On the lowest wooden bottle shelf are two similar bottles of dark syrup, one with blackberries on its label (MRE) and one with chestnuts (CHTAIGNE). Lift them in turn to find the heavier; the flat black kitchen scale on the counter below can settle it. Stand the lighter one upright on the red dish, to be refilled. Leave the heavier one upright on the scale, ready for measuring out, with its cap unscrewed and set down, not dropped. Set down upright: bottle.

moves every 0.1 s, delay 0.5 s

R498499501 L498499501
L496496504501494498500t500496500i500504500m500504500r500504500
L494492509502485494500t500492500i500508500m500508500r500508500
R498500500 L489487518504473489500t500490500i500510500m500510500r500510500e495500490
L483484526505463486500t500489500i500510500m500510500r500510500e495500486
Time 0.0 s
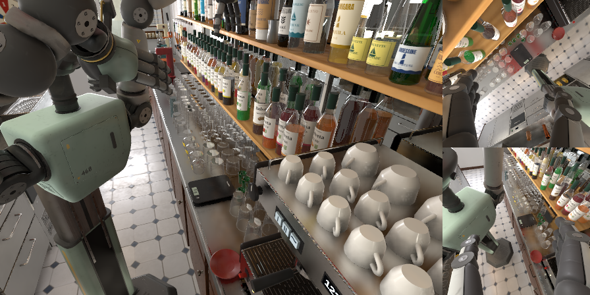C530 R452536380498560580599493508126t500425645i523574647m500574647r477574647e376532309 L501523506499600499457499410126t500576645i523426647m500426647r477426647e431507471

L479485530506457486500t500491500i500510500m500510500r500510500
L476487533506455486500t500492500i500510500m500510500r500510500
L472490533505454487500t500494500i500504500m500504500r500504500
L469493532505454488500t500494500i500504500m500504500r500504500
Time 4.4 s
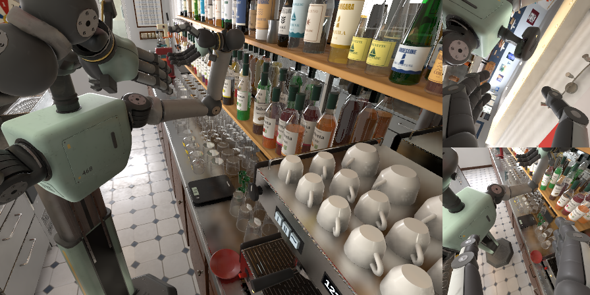C530 R452536381498560580599493508126t500425645i523574647m500574647r477574647e375532309 L456533480411503455519412457090t500554645i523447647m500447647r477447647e484605525

L503517510526472512500e426455520
L502521515528470516500e425461512
L502525519529469521500
L503533519526471526500
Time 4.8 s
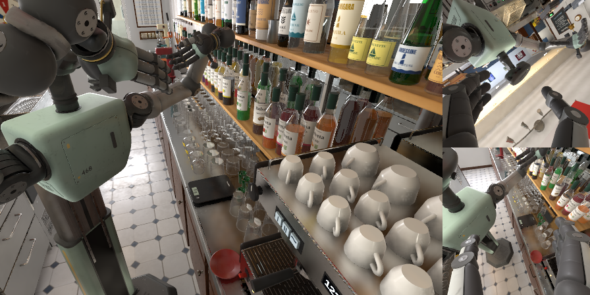C530 R452536380498560580599493507126t500425645i523574647m500574647r477574647e376532309 L460539479431515429550438439090t500554645i523447647m500447647r477447647e458590551

L504545514522475530500e459471489
L508553513519477529500e474487493
L514558514518478523500e483497498
L517558516517478514500e486504501
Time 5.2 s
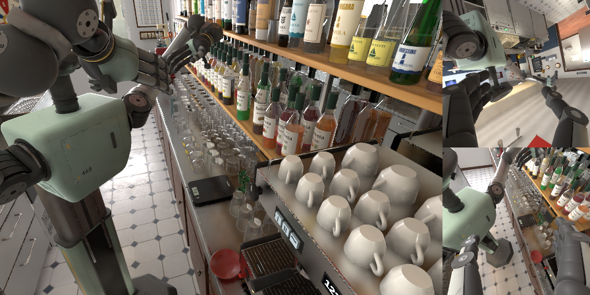C530 R452536381498560580599493508126t500425645i523574647m500574647r477574647e376532309 L463548483459534415584477450090t500554645i523447647m500447647r477447647e426569560

L518558519518476508500e486510503
L520553521518475503500
L525550522518474499500
L530545524517473495500e489526507
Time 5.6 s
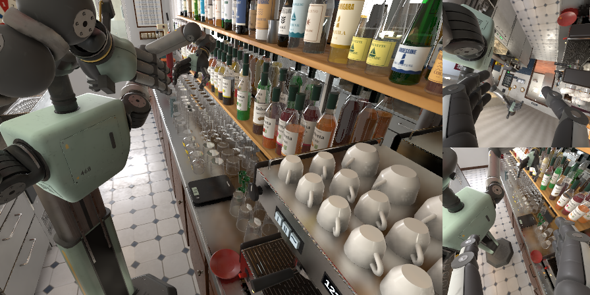C530 R452536380498560580599493507126t500425645i523574647m500574647r477574647e376532309 L466569490474546415595528486090t500554645i523447647m500447647r477447647e405557557

L535538526515471492500e487527506
L538530528513469489500e485524503
L540520529511469487500
L539510529508468484500
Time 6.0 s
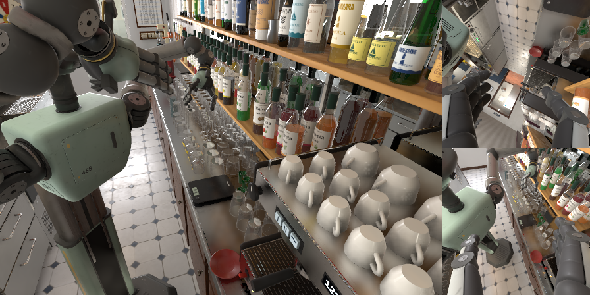C530 R452536381498560580599493508126t500425645i523574647m500574647r477574647e376532309 L477594499497564424588537529090t500554645i523447647m500447647r477447647e399561558

L538499529505468482500
L532492525502472482500
L523488518500479485500
L514489511500487490500
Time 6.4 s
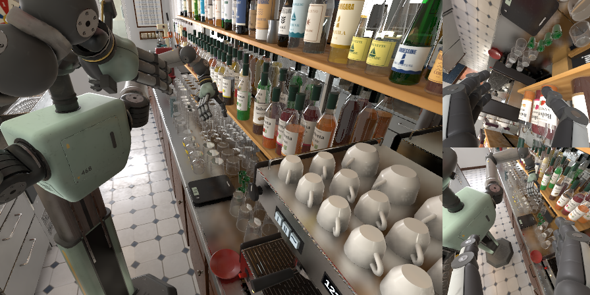C530 R453536380498560580599493508126t500425645i523574647m500574647r477574647e376532309 L493611512535576446569518570090t500555645i523447647m500447647r477447647e394572560

L506494504500494495500
hold
hold
hold
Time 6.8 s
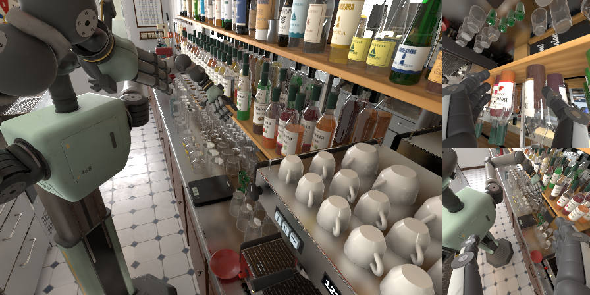C530 R452536380498560580599493508126t500425645i523574647m500574647r477574647e376532309 L509611524570566473535502594090t500555645i523447647m500447647r477447647e388580560

hold
hold
L497498499
L496498499
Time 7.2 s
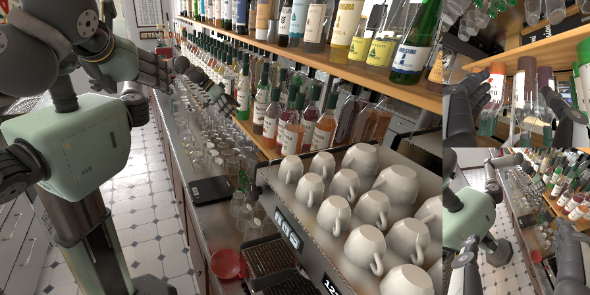C530 R453536380498560580599493508126t500425645i523574647m500574647r477574647e376532309 L513609527576561479527500596090t500555645i523447647m500447647r477447647e387582560

L497498499
hold
hold
L508499499500493500500
